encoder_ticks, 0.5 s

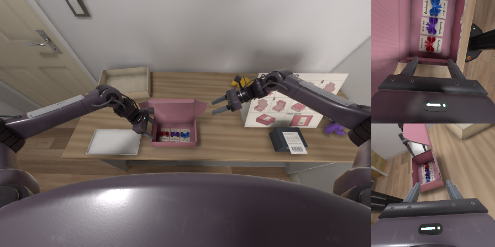R joints 67 55 -82 84 -52 38 48, 510 -143 1037, -4 82 -56, 96 -12 -24, 66. L joints 61 56 -83 101 -63 -3 39, 436 179 936, 0 -34 -94, -100 -1 0, 76. Torso joints 859. Base. Head 0 60. Camera 118 -1 1553, 50 0 -87, 0 -100 0
2808,2677,1112,3008,1461,2486,2590,66,2744,2690,1108,3198,1333,2010,2493,76,859,0,0,2048,2049,2730

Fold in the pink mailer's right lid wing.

2920,2565,996,2847,1441,2490,2403,66,2735,2682,1100,3186,1346,2003,2479,76,856,0,0,2048,2049,2730
